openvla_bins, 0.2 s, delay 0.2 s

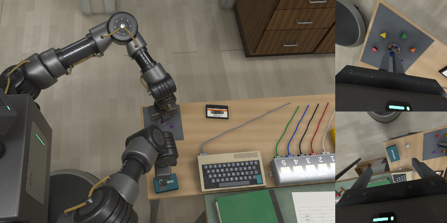R -24 194 1098, -6 45 89, -10 -89 44, 110. L -27 37 1398, -6 45 89, 93 -30 22, 11. Camera 2098, 6 -45 -89

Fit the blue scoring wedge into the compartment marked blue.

128 128 128 128 128 128 255 128 128 128 123 164 200 17
